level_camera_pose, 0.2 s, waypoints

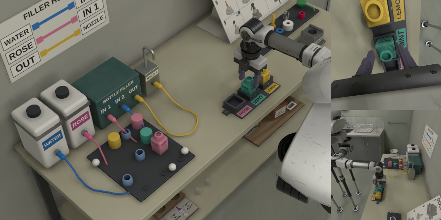R 209 1355 1448, 0 100 0, 71 0 -70, 55. Base. Camera 1426, -5 72 70, 100 7 0
R552839612500600500571500430055 B500500500

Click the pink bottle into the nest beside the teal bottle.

R549828609500600500574500433055
